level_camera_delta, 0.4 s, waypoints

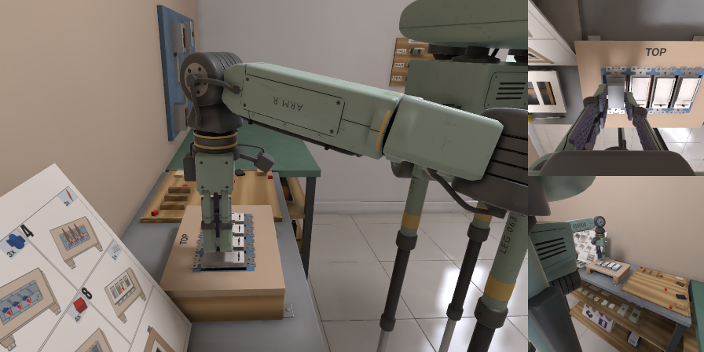R -67 290 470, 0 100 0, -6 0 100, 27. Base. Camera 405, 1 37 93, 100 -2 0

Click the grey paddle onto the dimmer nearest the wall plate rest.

R499515500500499500493 B500500500
